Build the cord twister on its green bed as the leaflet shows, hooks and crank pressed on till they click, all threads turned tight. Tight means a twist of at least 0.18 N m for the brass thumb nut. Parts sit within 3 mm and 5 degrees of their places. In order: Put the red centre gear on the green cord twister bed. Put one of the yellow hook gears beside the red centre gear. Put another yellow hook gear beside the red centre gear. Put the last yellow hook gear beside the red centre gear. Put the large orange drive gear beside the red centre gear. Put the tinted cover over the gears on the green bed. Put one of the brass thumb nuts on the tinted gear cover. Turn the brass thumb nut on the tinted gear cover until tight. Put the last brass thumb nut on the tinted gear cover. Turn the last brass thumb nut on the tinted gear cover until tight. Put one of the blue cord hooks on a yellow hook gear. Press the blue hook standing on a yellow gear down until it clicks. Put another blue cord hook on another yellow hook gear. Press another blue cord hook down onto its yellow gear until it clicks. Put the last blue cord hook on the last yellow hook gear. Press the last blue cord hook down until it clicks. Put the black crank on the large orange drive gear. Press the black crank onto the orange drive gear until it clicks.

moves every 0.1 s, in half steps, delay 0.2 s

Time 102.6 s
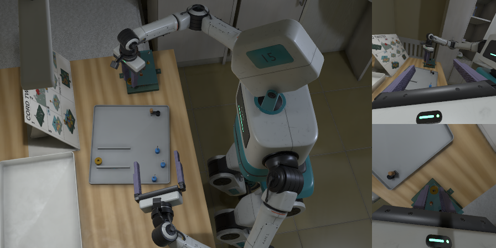C560 R469943551499600499420500560034e532887591 L498891443488510599593467515128e571918359

R500500500500390500500
R500500500500392500500
R500500500500392500500
R500500500500390500500
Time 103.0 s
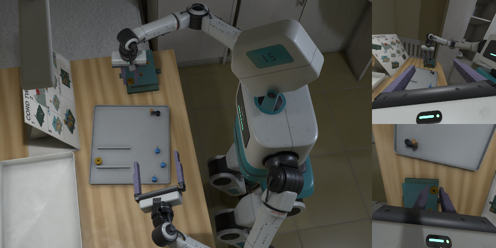C560 R469943551500600499402500481034e532886591 L498891443488510599593467515128e571918359

R500500500500390500500
R500500500501390502500
R500500500501392502500
R500500500502398499495
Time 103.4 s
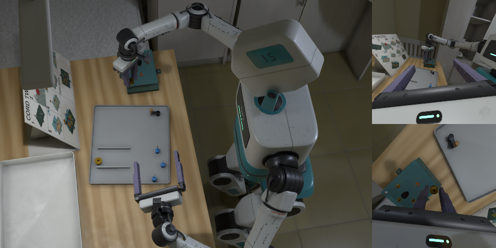C560 R469943551501600499448500414034e532885591 L498891443488510599593467515128e571918359

R500500500502430499500
R500500500500466500500
hold
R500500500500498500500
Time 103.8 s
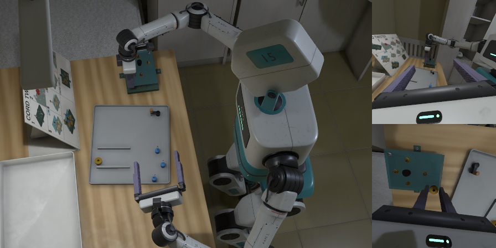C560 R469943551501600501516500401034e531884590 L498891443488510599593467515128e571918359

R500500500500500500495
hold
R500500500500500500495
hold
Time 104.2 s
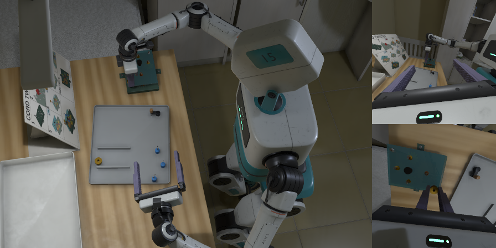C560 R469943551501600500522500402026e532884591 L498891443488510599593467515128e571918359

hold
R500500500500544500500
R500500500500588500500
R500500500500602500500
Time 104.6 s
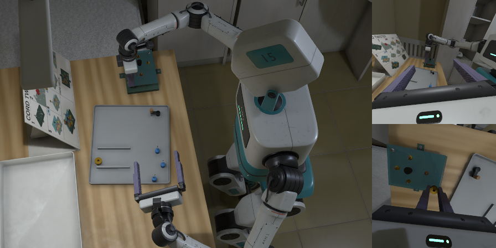C560 R469943551501600500522500402025e532884591 L498891443488510599593467515128e571918359

R500500500500604500500
R500500500500604500500
R500500500500604500500
R500500500500604500500
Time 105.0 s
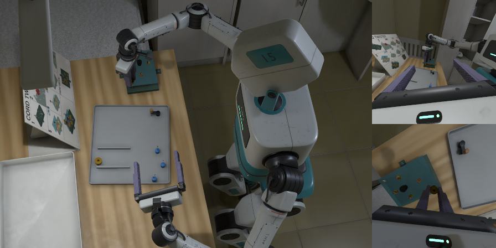C560 R469943551501600500451500413025e532885590 L498891443488510599593467515128e571918359

R500500500500604500500
R500500500500604500500
R500500500500604500500
R500500500500602500500
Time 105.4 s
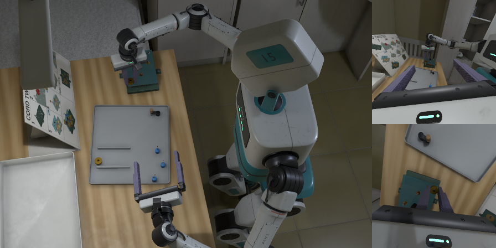C560 R469943551500600499404500474025e532887590 L498891443488510599593467515128e571918359

R500500500500602500500
R500500500500604500500
R500500500500604500500
R500500500500604500500
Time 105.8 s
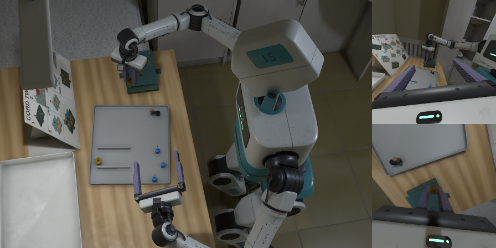C560 R469943551500600499413500550025e532888590 L498891443488510599593467515128e571918359

R500500500500604500500e500500500
R500500500500604500500
R500500500500604500500
R498500501500604500500
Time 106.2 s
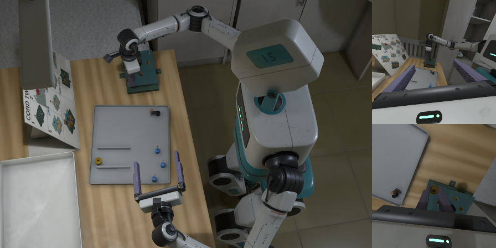C560 R469943551499600500475500597025e532889590 L498891443488510599593467515128e571918359

R498500501500598500500
R500500500500562500500
R500500500500522500495
R500500500500506500500
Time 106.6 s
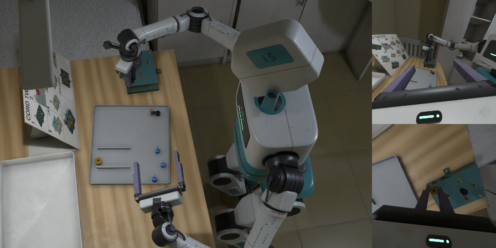C560 R468943551499600500549500587028e532890590 L498891443488510599593467515128e571918359

hold
hold
hold
hold
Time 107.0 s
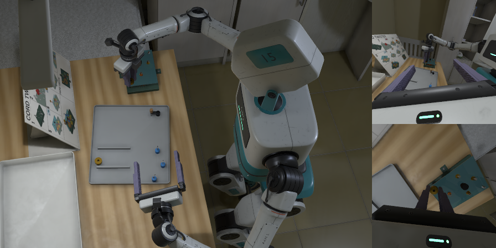C560 R468943552499600500557500582027e532890589 L498891443488510599593467515128e571918359

R500500500500500500511
hold
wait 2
R501490497
R500470496
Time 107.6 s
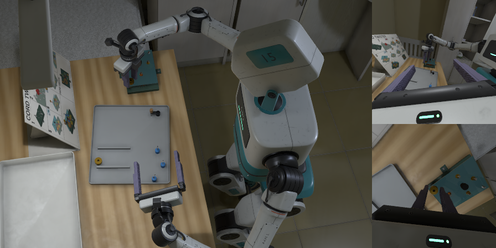C560 R468943552499600500557500582038e532890589 L498891443488510599593467515128e571918359

R492458477502492503500
R484460449504478507500
R479470426505470508506e465482463
R474480415505468511500
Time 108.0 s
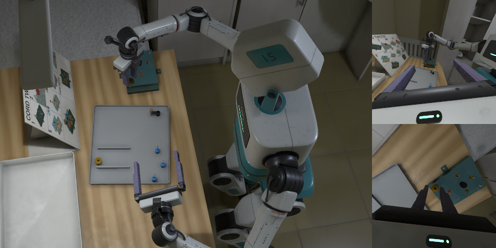C560 R468937549498600501556501583038e530888588 L498891443488510599593467515128e571918359

R473488410506466513500
R474494407504464514500
R473496406501464513500
R471498407501466513500
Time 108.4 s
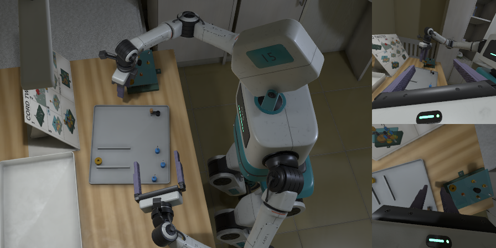C560 R462933531490599504533500594044e522886578 L498891443488510599593467515128e571918359

R471500407501466513500
R473500406501466513500
R473500406500466514500
R474502403497466514500
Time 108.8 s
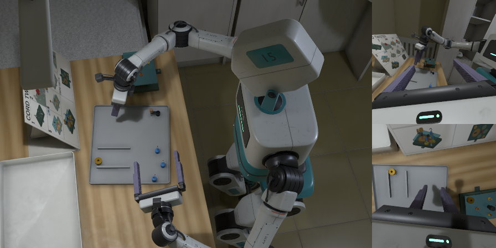C560 R456932510479598502507500600044e515886566 L498891443488510599593467515128e571918359

R474504403497466514500
R473506406497464514500
R475510409496466512500
R476516414494468513500
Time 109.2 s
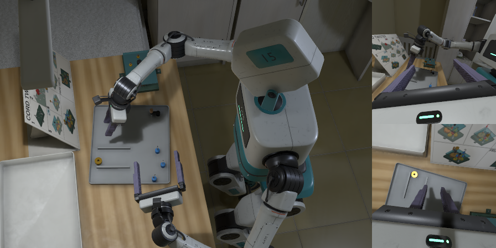C560 R450932489470595494481500598044e511885554 L498891443488510599593467515128e571918359

R483522433495474510500
R491526460497484507500
R495522484498492504500
R500512496
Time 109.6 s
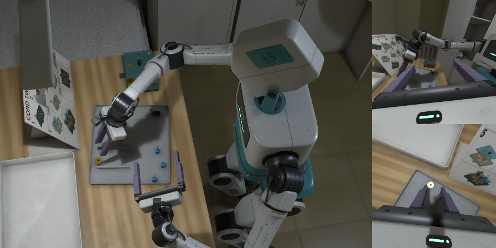C560 R445936470465592484458500591044e510887543 L498891443488510599593467515128e571918359

hold
R500500500
hold
R493508497
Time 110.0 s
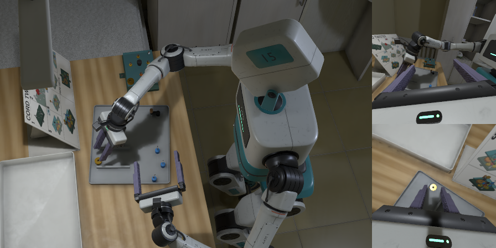C560 R445939468464591482454500589044e510888543 L498891443488510599593467515128e571918359

R485522491
R481534489
R484542489
R490540495
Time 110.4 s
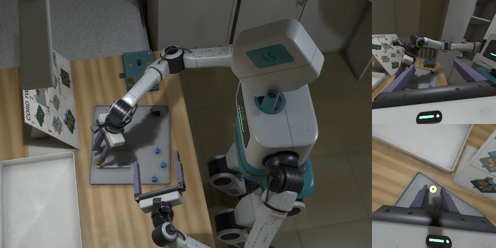C560 R442942467464591482454500589044e510889541 L498891443488510599593467515128e571918359

R496530498
R500516500
R500508500
hold
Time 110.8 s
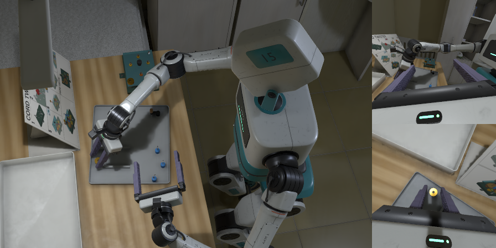C560 R440950466464591482454500589044e511892538 L498891443488510599593467515128e571918359

hold
R500498500500500500495
hold
hold
R500500500500500500495
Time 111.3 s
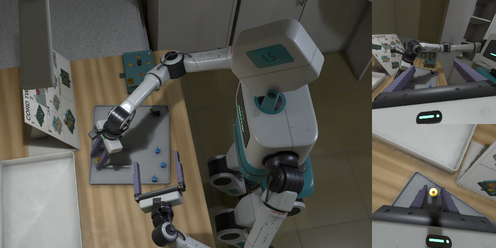C560 R440950466464591482454500589044e511893538 L498891443488510599593467515128e571918359

hold
R500500500500500500495
hold
R500500500500500500495
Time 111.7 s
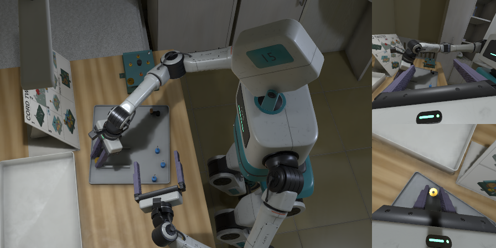C560 R440950466464591482454500589029e511892538 L498891443488510599593467515128e571918359

hold
R500500500500500500495
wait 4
R502478503
R505454511500502500500
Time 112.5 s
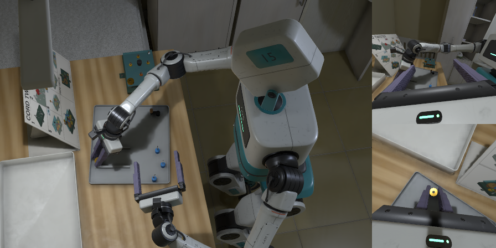C560 R440950466464591482454500589025e511892538 L498891443488510599593467515128e571918359

R510438534500510500500
R518434557500516500500
R525446579499520498500
R532462594499522498500
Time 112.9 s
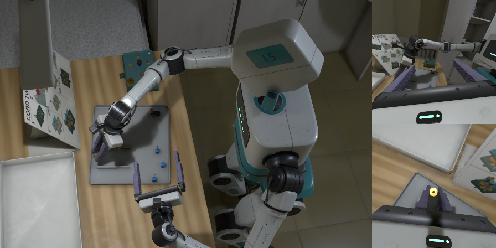C560 R442942469463591483458500591025e510889542 L498891442488510599593467515128e571918359

R534476602500522500500
R535486603502520499500
R535494603501520497500
R535498606501522497500
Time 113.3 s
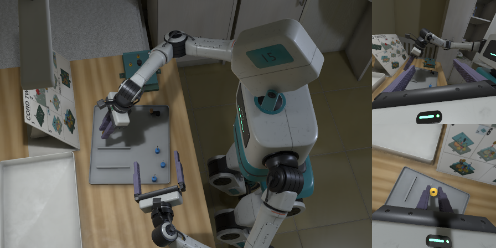C560 R448932489460591488472500596025e513887560 L498891443488510599593467515128e571918359

R536502608502522499500
R536500605502522499500
R535502603501522497500
R534500604499522498500
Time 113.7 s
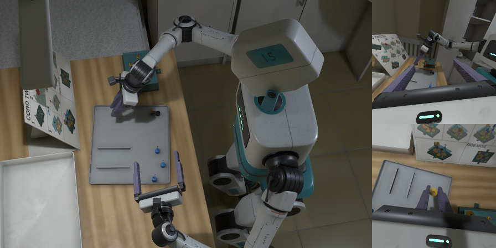C560 R456931512459591495488500599025e522887578 L498891443488510599593467515128e571918359

R535502603500520500500
R535500603502520499500
R535500603502522499500
R535500603502522499500
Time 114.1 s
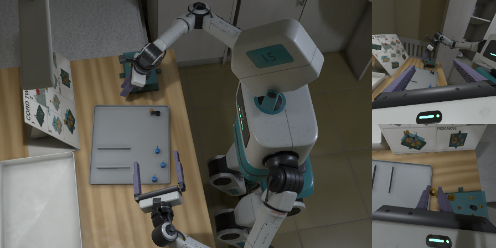C560 R464931535458591501504501600025e535886594 L498891443488510599593467515128e571918359

R536500605502522499500
R536500605500522500500
R535502603500520500500
R537504602501520497500
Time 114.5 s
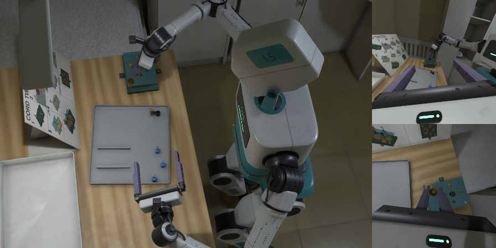C560 R472931559460591509521500598025e552882605 L498891443488510599593467515128e571918359

R534504597501520497500
R530506588500520500500
R521512563501514502500
R513516535502508499500
